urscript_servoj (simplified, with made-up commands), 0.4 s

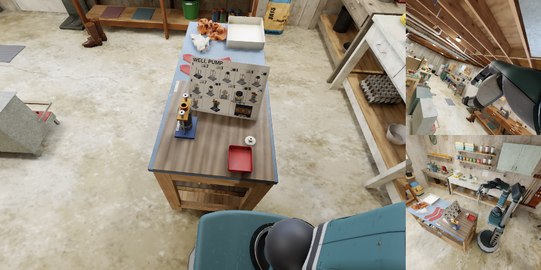R joints -63 -14 75 34 18, 251 434 969, 18 76 -63, 51 48 72, 23, tips 15 20 124, 15 73 126, 6 44 74. Torso joints 806. Base. Head 6 56. Camera 11 180 925, 56 6 -83, 10 -100 0
servoj([-1.1036, -0.2496, 1.3049, 0.5863, 0.3083])
rq_move(194)
set_thumb([0.015, 0.020, 0.124])
set_index([0.015, 0.073, 0.126])
set_middle([0.006, 0.044, 0.074])
set_torso([0.806])
set_base([0.000, 0.000, 0.0000])
set_head([0.0997, 0.9783])

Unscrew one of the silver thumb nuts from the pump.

servoj([-0.9713, -0.2350, 1.5129, 0.4483, 0.4261])
rq_move(190)
set_thumb([0.014, 0.020, 0.124])
set_index([0.015, 0.074, 0.126])
set_middle([0.006, 0.044, 0.075])
set_base([0.000, 0.000, -0.0001])
set_head([0.0989, 0.9769])
